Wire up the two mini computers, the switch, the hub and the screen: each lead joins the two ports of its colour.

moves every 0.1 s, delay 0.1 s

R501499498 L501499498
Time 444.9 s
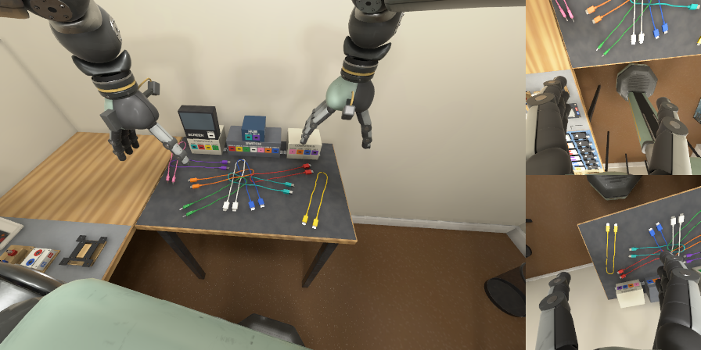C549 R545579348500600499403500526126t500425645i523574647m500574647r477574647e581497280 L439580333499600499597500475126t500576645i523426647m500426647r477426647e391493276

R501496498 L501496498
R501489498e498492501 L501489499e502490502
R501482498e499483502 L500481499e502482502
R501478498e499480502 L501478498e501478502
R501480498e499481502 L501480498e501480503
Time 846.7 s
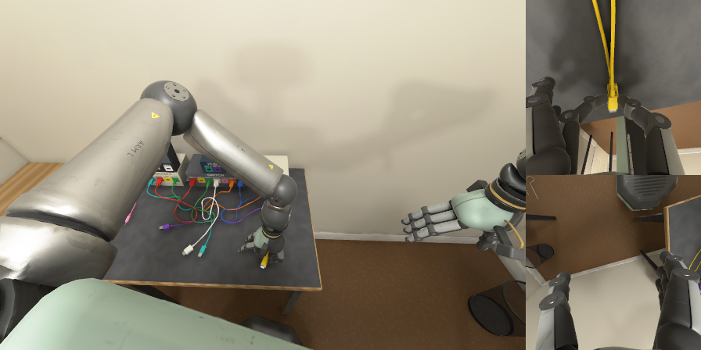C549 R604610298500600499403500525126t500425645i523574647m500574647r477574647e636517235 L504670306490598484589502455013t500515645i523413640m500485646r477412640e456552335

L499499500
hold
L499502500
L499504499
L499505499500501500500
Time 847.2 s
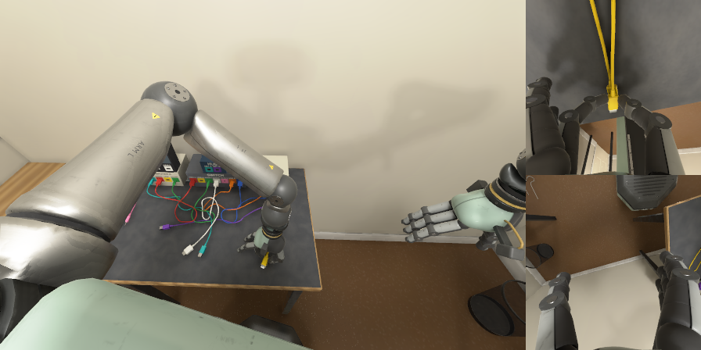C549 R604610298500600499403500525126t500425645i523574647m500574647r477574647e636517235 L504671306490598484589502455013t500516645i523410639m500485646r477410639e456552335

L499504500500502500500
L498504500500502500500
L498503499500502500500
L498504499500502500500
L498504499500502500500
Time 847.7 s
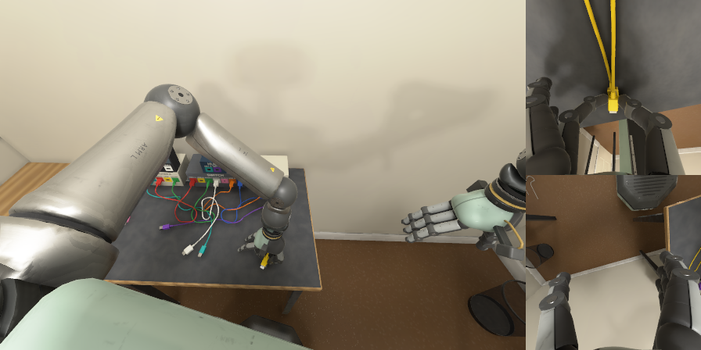C549 R604610298500600499403500525126t500425645i523574647m500574647r477574647e636517235 L504672306489598484588502452013t500516645i523410639m500486646r477410639e457553335

Lt500496499
Li500502501m500506499r500502501
Lt500495498i500503502m500506498r500503502
Li500505503m500507498r500505503
Lt500494498m500509497
L498500500t500489496m500517493r500502501
L498498500t500483492i500503502m500526487r500503501
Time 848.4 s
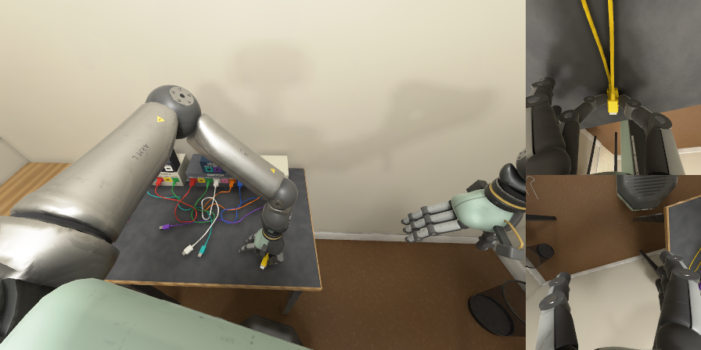C549 R604610298500600499403500525126t500425645i523574647m500574647r477574647e636517235 L504673306489598484587502451012t500515644i523414641m500486646r477414641e458554335

L498495499t500482492i500504502r500504502
L499490499t500487495i500506503m500519492r500505503
L503480503500495499500t500493498i500506503m500511496r500505503
L507471509500488499500r500504502e491480500
L508466522500476500500
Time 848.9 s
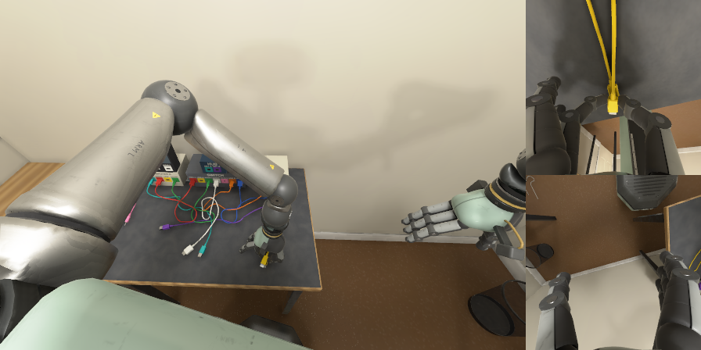C549 R604610298500600499403500525126t500425645i523574647m500574647r477574647e636517235 L505668307490598484588502453011t500515644i523420644m500486646r477420644e456551335

L506466536500465500500t500492497
L496470543500457500500t500491496m500513495
L483477542500455499500t500489495m500515493
L470486534500455499500t500487495m500518492
L462492527500454499500t500486494m500521490
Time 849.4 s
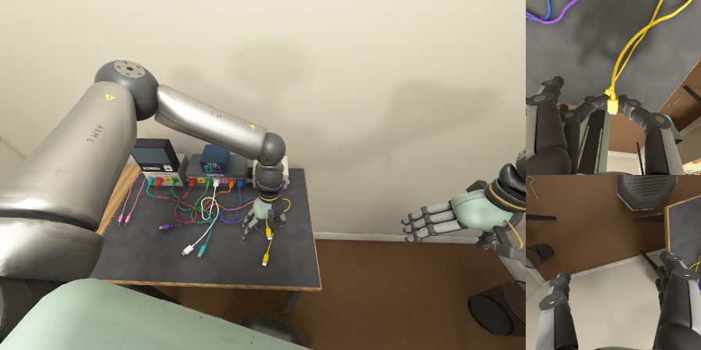C549 R604610298500600499403500525126t500425645i523574647m500574647r477574647e636517235 L504652325502598481598502518011t500515644i523423645m500486646r477422645e438543334

L459495522499454500500t500484493m500523488e444505487
L459495520499454500500t500483492m500526487e448504484
L461496519500455500500e452506482
L461498519500455500500e457508480
L460499518500454500500e457509477
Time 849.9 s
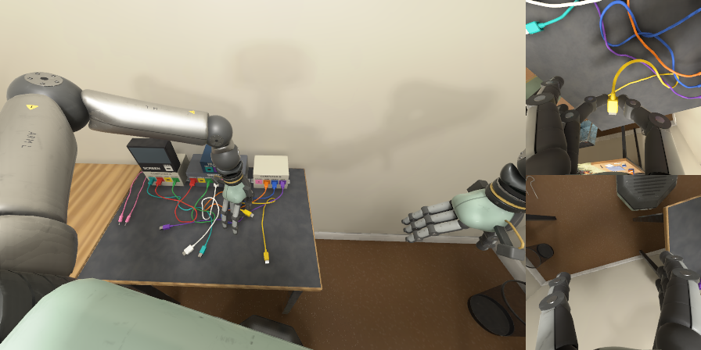C549 R604610298500600499403500525126t500425645i523574647m500574647r477574647e636517235 L484649339516598489549502587010t500514644i523423645m500487645r477422645e408546327

L460500515500455500500e463506477
L459501513500455500500
L458503512500455500500
L455504513500454500500
L456504514500455500500
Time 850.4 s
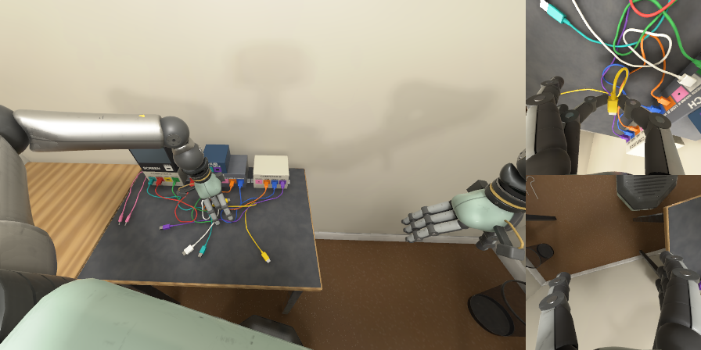C549 R604610298500600499403500525126t500425645i523574647m500574647r477574647e636517235 L461650349519598505464502593010t500514644i523423645m500487645r477422645e387551313

L455506518501453500500e483505482
L456509522501454500500e491504490
L463518530500457500500e503505503
L474526537500461500500
L488527534501473501500
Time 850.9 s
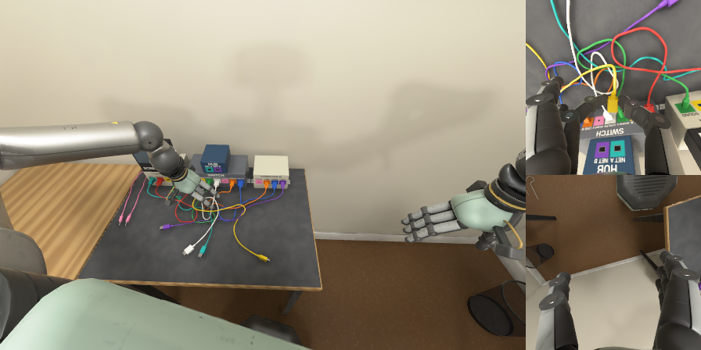C549 R605610298500600499403500525126t500425645i523574647m500574647r477574647e637517235 L438655362509598518406502533010t500514644i523423645m500487645r477422645e380554306

L497526527501485501500
L501515517500495500500
L501504511t500484493m500523489r500501500
L501498506501500500500t500487494m500519491
L501498504t500485494m500522490r500502501
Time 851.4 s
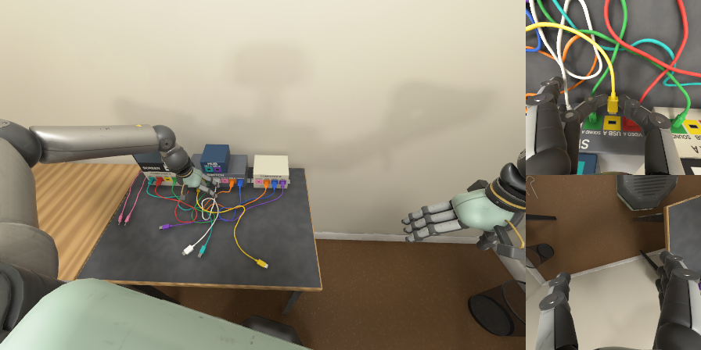C549 R604609298500600499403500525126t500425645i523574647m500574647r477574647e636517235 L435666374503598519400502507010t500514644i523422645m500487645r477421644e387558313

Lt500483492m500525488
Lt500482492m500526487
L500497502
L499491489t500483492m500525487
L498483474501496500500
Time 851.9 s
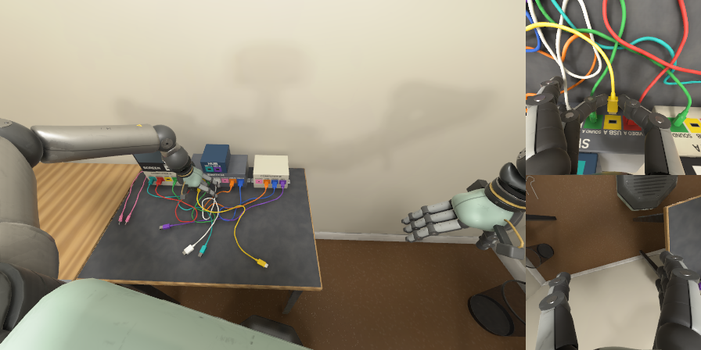C549 R605609298500600499403500525126t500425645i523574647m500574647r477574647e636517235 L435666375503598519400502508010t500514644i523422645m500486646r477421644e388558314

L494477463500483500500t500486494m500522490
L491475462500468499500t500488495m500518492e485491485
L488483465500459499500t500487494m500520491
L485492469500455500500t500485493m500523489
L483499473499453500500t500484493m500524489
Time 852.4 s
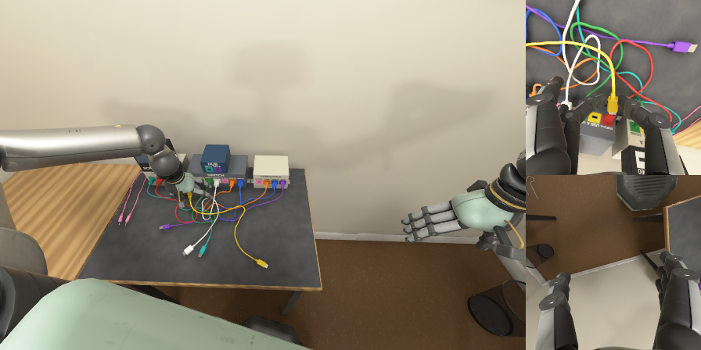C549 R604610298500600499403500525126t500425645i523574647m500574647r477574647e637517235 L431656358496598521405503468010t500514644i523422645m500486646r477422645e379555305

L482502476499452499500
L482503475500453499500e499500499
L482502474500453500500
L481508475500452500500
L480516477500454500500
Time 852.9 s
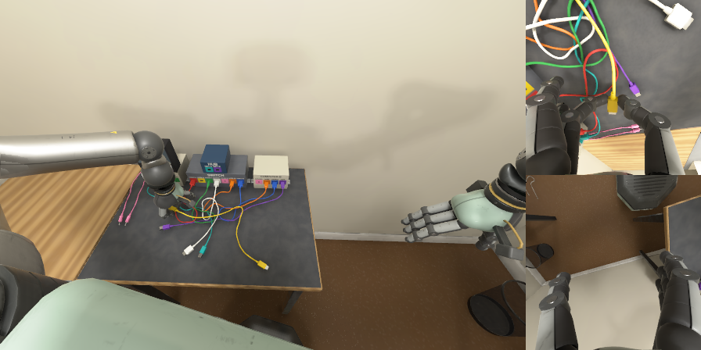C549 R604610298500600499403500525126t500425645i523574647m500574647r477574647e636517235 L421657344482598510466503406010t500514644i523422645m500486646r477422645e377556302

L483525484500467501500
L488529491500481501500
L494519495500492500500t500486494m500521490
L498506498t500491497i500501500m500514495
L500500499501500500500t500493498m500511496r500501500
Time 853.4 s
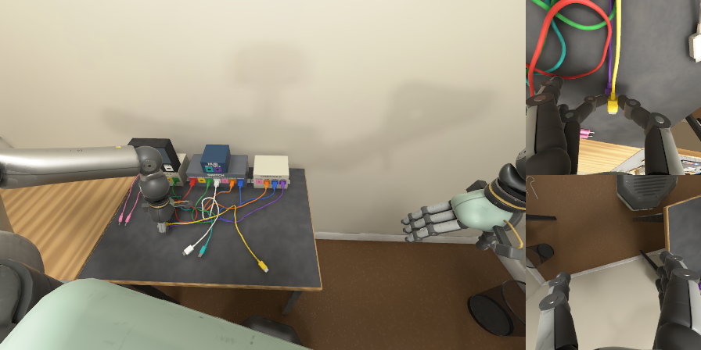C549 R605610298500600499403500525126t500425645i523574647m500574647r477574647e637517235 L413669336479598499518503402010t500514644i523422645m500486646r477422645e377561301

L500499499
Lm500511496
L499502502i500499500r500499500
L497506504
L497507502
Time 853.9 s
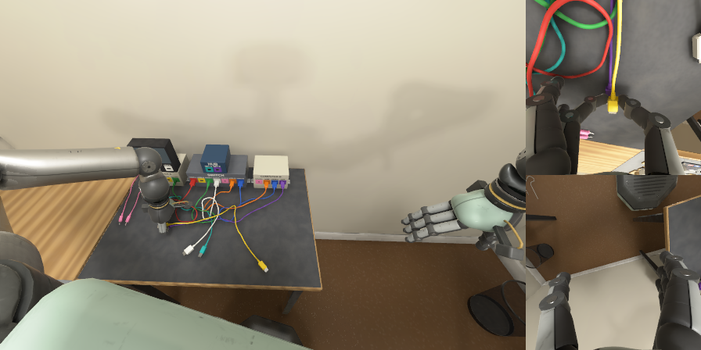C549 R604610298500600499403500525126t500425645i523574647m500574647r477574647e636517235 L413669337479598500518504402011t500515645i523423645m500486646r477423645e377561301

L499505500
L500503500t500493497m500510496
L500502499
Lt500492497m500511496
L500501499t500491497m500513495
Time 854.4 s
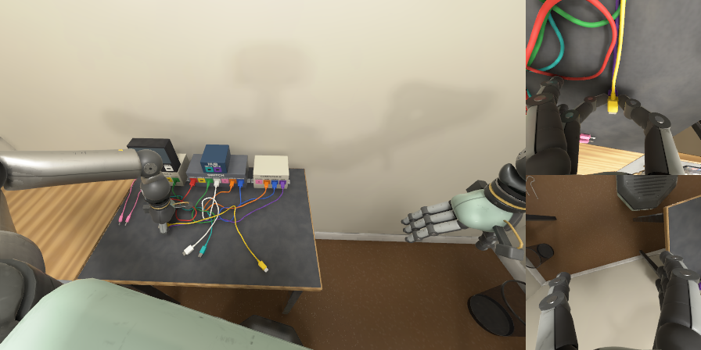C549 R604610298500600499403500525126t500425645i523574647m500574647r477574647e636517235 L412672338479598500518503402011t500515645i523422645m500486646r477422645e377562302

Lt500489496m500516494
Lt500488495m500518492
Lt500488495m500519492
L500500499t500491496i500495497m500514494r500494497
L500499499t500499499i500486492m500505498r500486492
Lt500504500i500480488m500498500r500482489
Lt500505500i500483489m500497500r500483489
Li500484487m500497501r500486490
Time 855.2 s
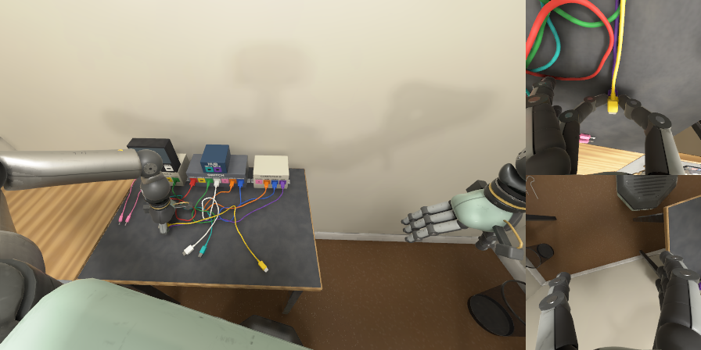C549 R604610298500600499403500525126t500425645i523574647m500574647r477574647e636517235 L412672338479598500518503402013t500516645i523410639m500485646r477411639e377562302

Li500489490e502497503
L501498499500503502500i500490491
L501496499499506504500i500491491r500499499
L501496499499507504500i500495494
L501496500499506504500
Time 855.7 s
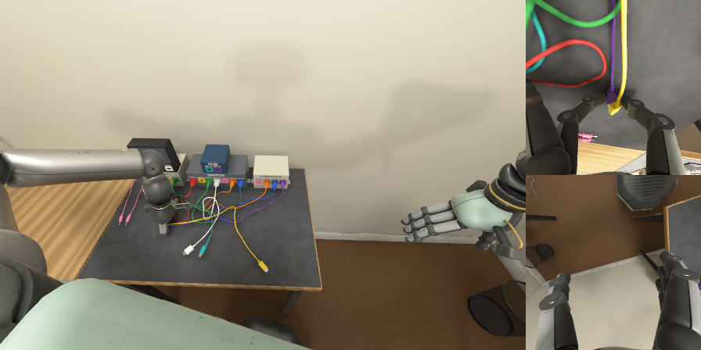C549 R605610298500600499403500525126t500425645i523574647m500574647r477574647e637517235 L412672338476597500514503401020t500519645i523395626m500482647r477398629e379561304

L500497499499504503500i500499498
Li500497497
hold
Li500497496
Li500500499
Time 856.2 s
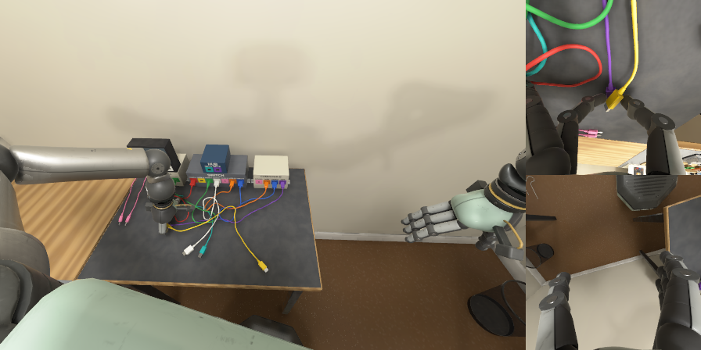C549 R604610298500600499403500525126t500425645i523574647m500574647r477574647e636517235 L412671338473596500508502400020t500520645i523394626m500482647r477398629e380561305

Li500502501
Li500501500
L501499499i500500499
Li500498498
hold
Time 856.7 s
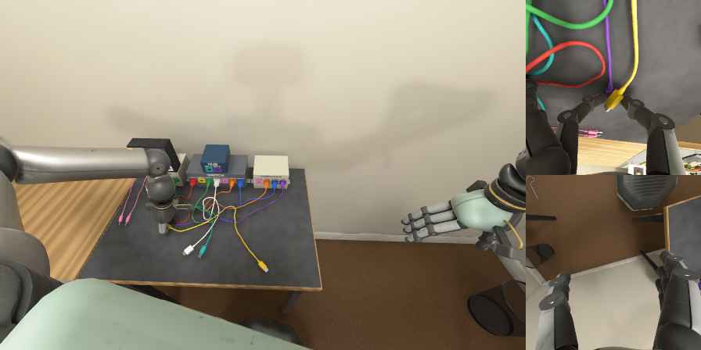C549 R604610298500600499403500525126t500425645i523574647m500574647r477574647e636517235 L412671338473596500508502400020t500519645i523400630m500482647r477398629e380561306

hold
hold
L500500497t500503500i500497498m500497499
L501500495t500505500m500495499
L501499493i500498499m500495500
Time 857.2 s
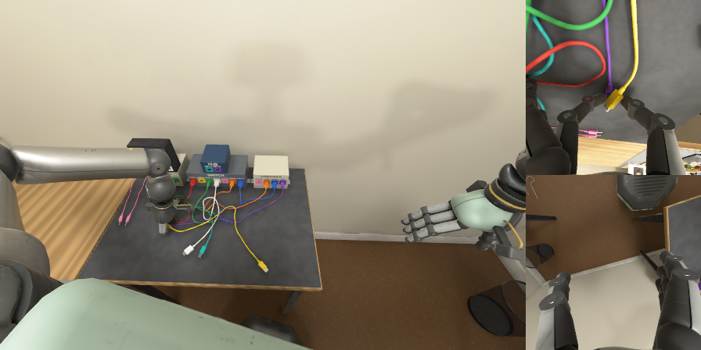C549 R604610298500600499403500525126t500425645i523574647m500574647r477574647e636517235 L412671337473596500508502400021t500520645i523398629m500482647r477398629e380561306

L501498490500499499500
L501499487501492494500i500500501
L500500487501485490500i500501501
L500500487501489492500i500502502
L501500489500496497500i500501501
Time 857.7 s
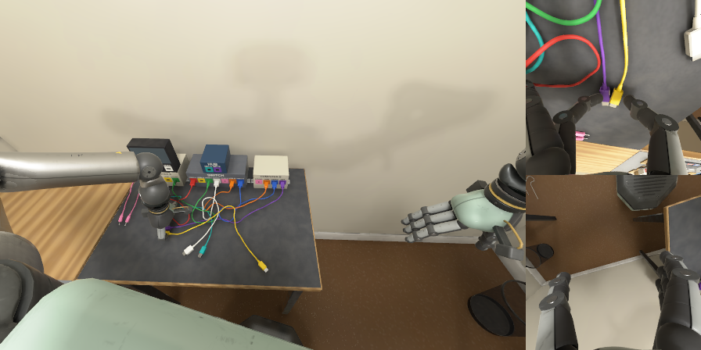C549 R604610298500600499403500525126t500425645i523574647m500574647r477574647e636517235 L413671332480598498520502402030t500524645i523396628m500477647r477398629e375561299

L502495493
L503489497
L503485500
L502485500
L501490500
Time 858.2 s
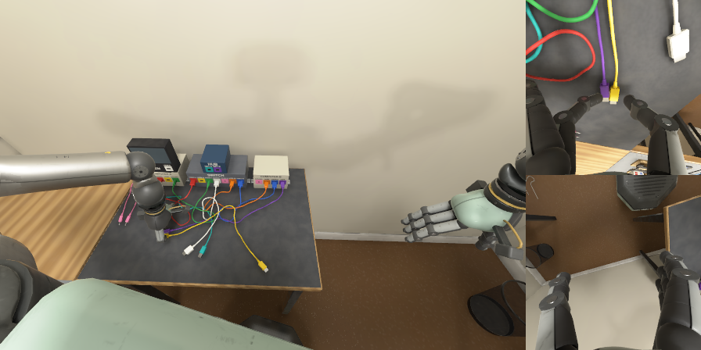C549 R604610298500600499403500525126t500425645i523574647m500574647r477574647e636517235 L414667329483598497524502403030t500524645i523397629m500477647r477398629e373560296

hold
hold
hold
L500488499t500497500m500503500
L499479498500502501500t500496499i500501501m500507498r500501501
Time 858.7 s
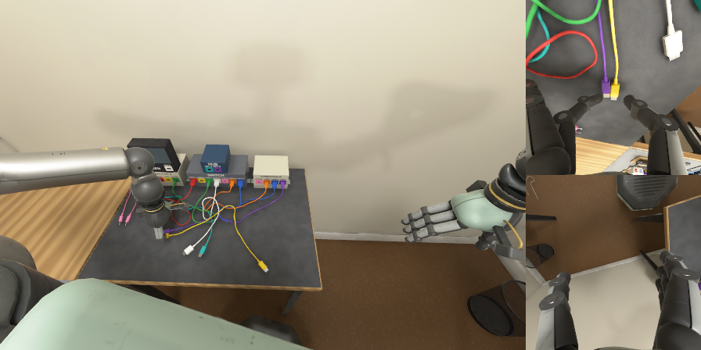C549 R605610298500600499403500525126t500425645i523574647m500574647r477574647e636517235 L414665330483598497523502403030t500524645i523397629m500477647r477398629e373559296

L499491496500508506500t500499500i500501500m500501500r500500499
L498510495499513510500t500498500m500503499r500501500e515502522
L498521496499510508500t500493498i500502501m500510497r500503503e515504521
L499522499500504503500t500499500i500497498m500501500r500499499
L499515498i500498498m500497501
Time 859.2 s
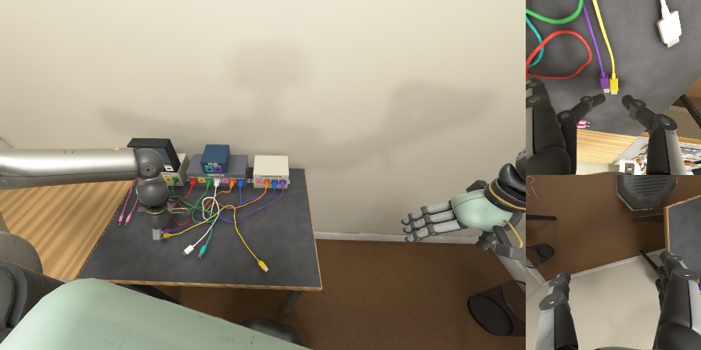C549 R604610298500600499403500525126t500425645i523574647m500574647r477574647e636517235 L413665329473596500510502401021t500521644i523402633m500483645r477399630e376559301

L499504498t500503501
Li500496496
Li500496496r500498498
L502499500i500496497
L507498499500501503500r500498498
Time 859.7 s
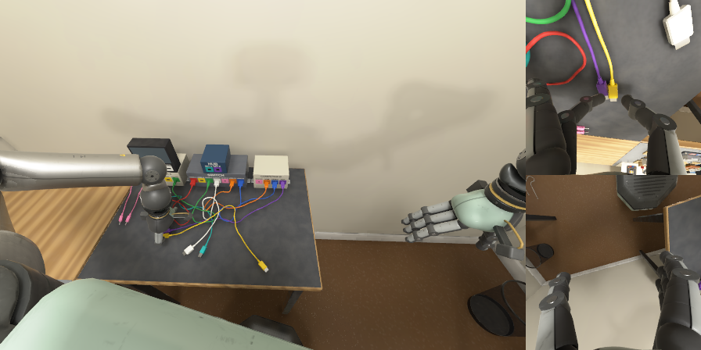C549 R605610298500600499403500525126t500425645i523574647m500574647r477574647e637517235 L413669329473596500509503400024t500521645i523403634m500480646r477402633e377561302

L513498498500501505500r500495496
L517501497500502506500i500496496e525502527
L516505497500502506500e527499528
L509509498i500496496e521501519
L502511501i500498498r500498498
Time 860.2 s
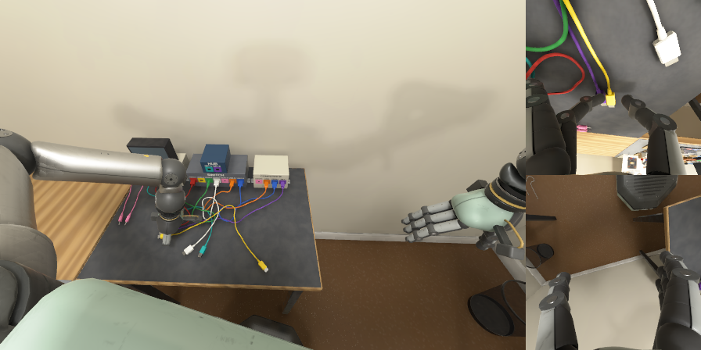C549 R604610298500600499403500525126t500425645i523574647m500574647r477574647e636517235 L419669328465594501506503400024t500521645i523401632m500480646r477399631e387561312

L496508510
L494502517
L494500507r500498498
L494499492i500498498r500497497
L491500487
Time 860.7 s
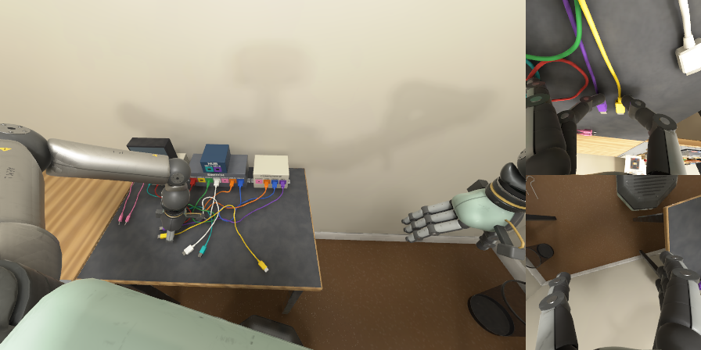C549 R604609298500600499403500525126t500425645i523574647m500574647r477574647e636517235 L418673332464593500506503400024t500521645i523402634m500480646r477399631e389562314

L488500489
L492501493
L498501496
L500501497
hold
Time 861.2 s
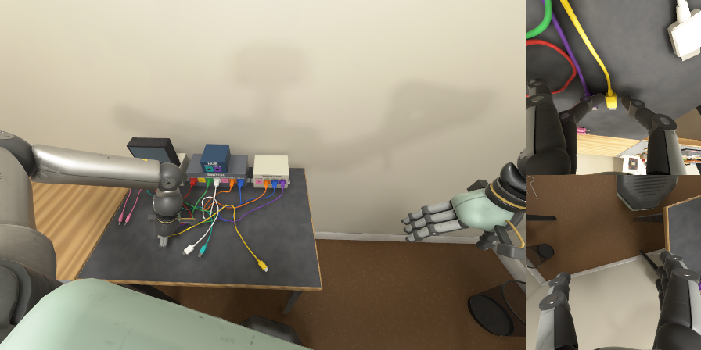C549 R605609298500600499403500525126t500425645i523574647m500574647r477574647e637517235 L415673328464593501506503400024t500521644i523404635m500480646r477399631e385562311

hold
Lt500502501
Lt500500501i500493494m500501500r500498498
L500504499t500497501m500504500
L501507499t500497501
L501507500t500497501m500504500
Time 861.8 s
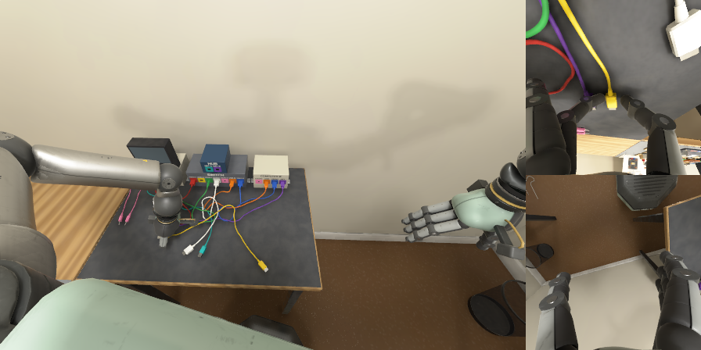C549 R604609298500600499403500525126t500425645i523574647m500574647r477574647e636517235 L414673328464593500506503400021t500519644i523401632m500481646r477400631e385562311

Lt500497501m500504500
Lm500504500
L501507503t500500501m500499500
L502507503t500498499i500499499m500506497r500498498
Lt500493497i500502502m500513494r500501501
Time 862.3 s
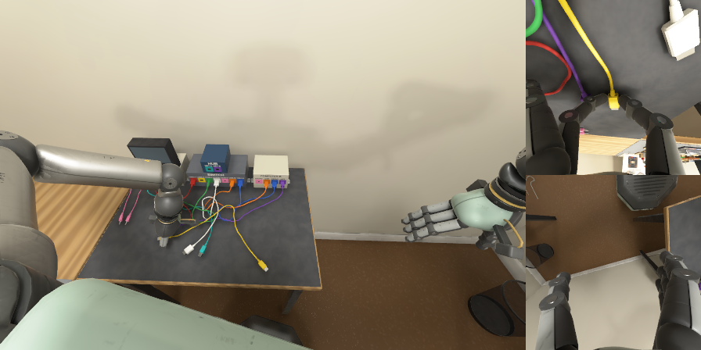C549 R604610299500600499403500525126t500425645i523574647m500574647r477574647e636517236 L414673328464593499505501400015t500516644i523399631m500484647r477400632e385562312

L502504503t500489496i500506505m500519492r500505504
L502501503i500508506r500507505
L500495501i500508506m500515494r500507505
L498488500i500507505r500507505
L497484500t500491497i500507504m500512495r500507504
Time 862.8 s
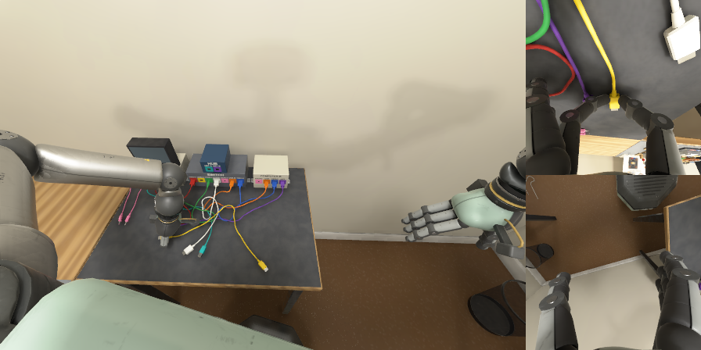C549 R605609298500600499403500525126t500425645i523574647m500574647r477574647e636517235 L415673328464593500506502400011t500516644i523407637m500488645r477407637e385562311

L497485501t500495499i500506504m500506498r500507504
L497491501t500496499i500505503m500504499
L499497500i500505503r500505503
Li500502501m500505498
Lt500495498i500501500m500507498
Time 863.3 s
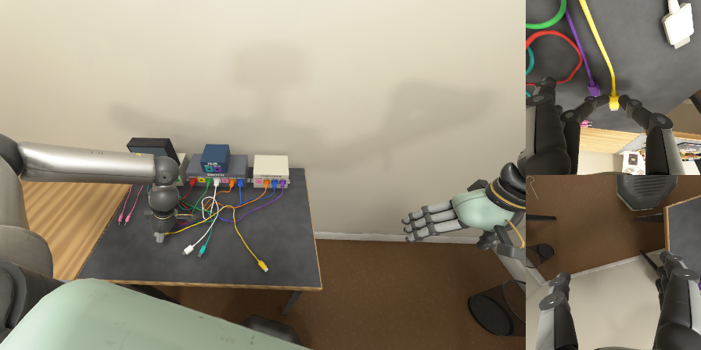C549 R604609298500600499403500525126t500425645i523574647m500574647r477574647e636517235 L414667328464593501506503400012t500517644i523415642m500487646r477416642e383560309

L500499500
L498499507500500498500t500496499m500505499r500499499
L495499515500501496500t500497499m500504499r500497498e497495496
L493499519500501496500i500497499m500503499r500495497
L494500519501501496500i500496498r500494497
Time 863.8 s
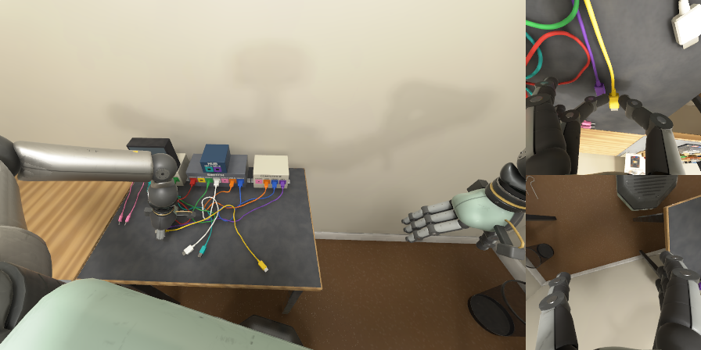C549 R604610298500600499403500525126t500425645i523574647m500574647r477574647e636517235 L413667332467594501505502400013t500517644i523416642m500487646r477418643e382559308

L497504510501501497500i500496497r500495497
L499507502i500497498r500496498
L500506499i500497498r500498498
L500503499
L500502499
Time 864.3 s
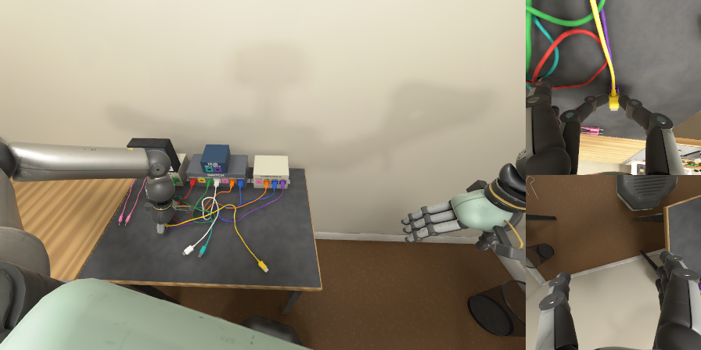C549 R604610298500600499403500525126t500425645i523574647m500574647r477574647e636517235 L411670337471596501504503400013t500516644i523411639m500486646r477411639e381559306

L500502499
L500502499
L500502499
Lm500505499r500499500
Lm500505498r500500501
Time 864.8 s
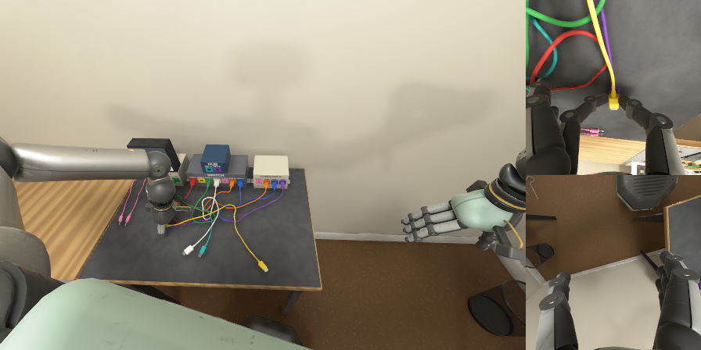C549 R604610298500600499403500525126t500425645i523574647m500574647r477574647e636517235 L411671337471596502504503400013t500516644i523410639m500486646r477410638e381560307

Lt500496499i500502501m500506498r500502501
Li500504502m500507498r500504502
Lt500494498m500510496
L500500499t500488496m500518492r500502501
L500498499t500482493i500503502m500526487r500504502
L500495499t500483492i500505503r500506503
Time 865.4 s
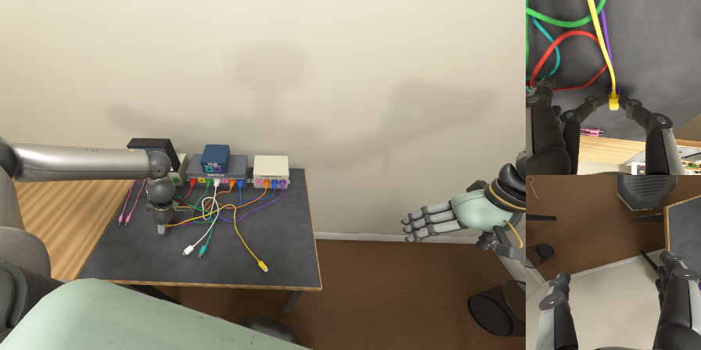C549 R604610298500600499403500525126t500425645i523574647m500574647r477574647e636517235 L411671337471596502504503400011t500516644i523414641m500487646r477413640e381560307

L501490499t500488495i500506503m500519491r500506503
L502480501500504500500t500493498i500506503m500512496r500505503
L504472504500511500500r500504502
L512472512500525500500i500503501
L520476520500537500500
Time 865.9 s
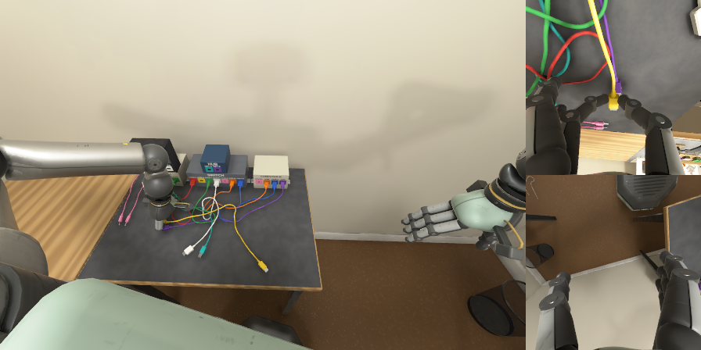C549 R604610298500600499403500525126t500425645i523574647m500574647r477574647e636517235 L412663338471596504497503400011t500515645i523421644m500487646r477420644e379557304

L522483523500542501500t500491496m500514494e504491504
L522489524500542501500t500489496m500517493
L522491524500542500500t500488495m500519491
L520493523501542500500t500486494m500522489
L518496525501543500500t500484493m500524488
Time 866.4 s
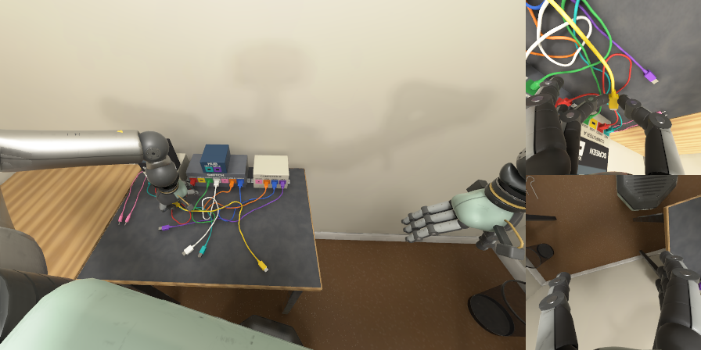C549 R604610298500600499403500525126t500425645i523574647m500574647r477574647e636517235 L424654351481596523428503430011t500515645i523423645m500487646r477422645e379553304

L517500528501542500500t500483492m500527486e499498500
L516506535501542500500
L515511539501539500500
L510517533501525500500
L506520523
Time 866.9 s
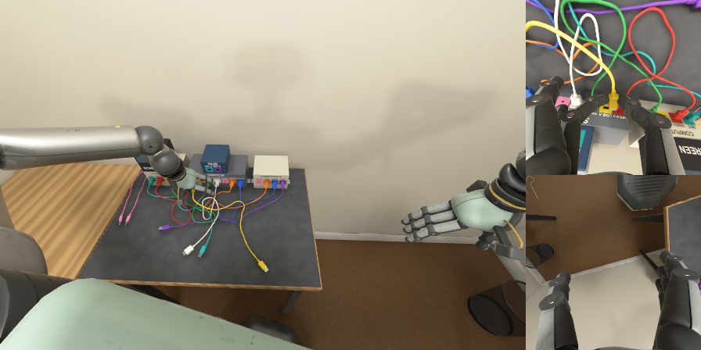C549 R605610298500600499403500525126t500425645i523574647m500574647r477574647e636517235 L434657369503595530400503500010t500515644i523423645m500487646r477422645e380554306

L502517512
L500511504t500485494m500523489r500501501
L499504499t500487494m500520490
Lt500492497i500501501m500513495r500502501
Lr500501500
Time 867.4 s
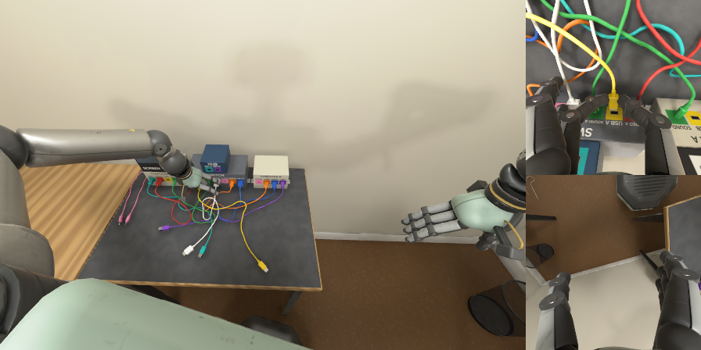C549 R604610298500600499403500525126t500425645i523574647m500574647r477574647e636517235 L436664376506595530400503508010t500515644i523422645m500487646r477422645e384557310

L500500499m500513495
Lt500492497
L499499503498501500500t500491497m500515494
L498498506497501499500t500489496i500499500m500517493
L499498507t500487495m500520491
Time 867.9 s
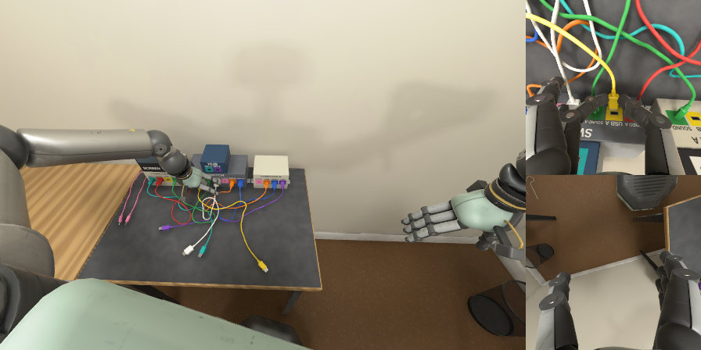C549 R604610298500600499403500525126t500425645i523574647m500574647r477574647e636517235 L436665377506596529400504508011t500515645i523423645m500487646r477423645e385557311

L500499505t500489495i500501500m500518492
L500499504t500492497i500501500m500513495
L500499504i500501500
Lt500490496m500516493
Lt500488495m500519491
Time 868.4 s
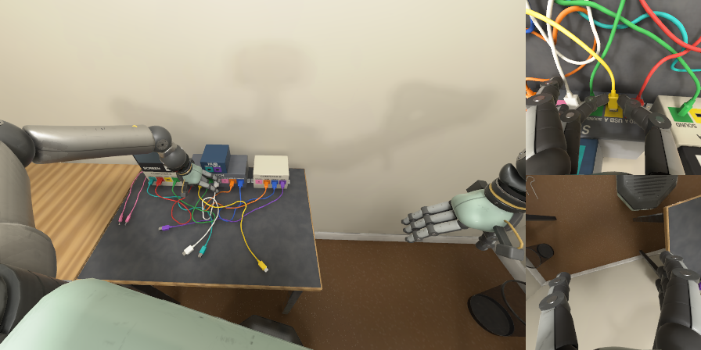C549 R604610298500600499403500525126t500425645i523574647m500574647r477574647e636517235 L435665379507596527400505509011t500515644i523422645m500486646r477423645e386557313

Lt500487495m500522490
Lt500485493m500524488r500499500
L500499503t500481491m500530484
L499499504t500479490m500533482
L499499505500499499500m500533481
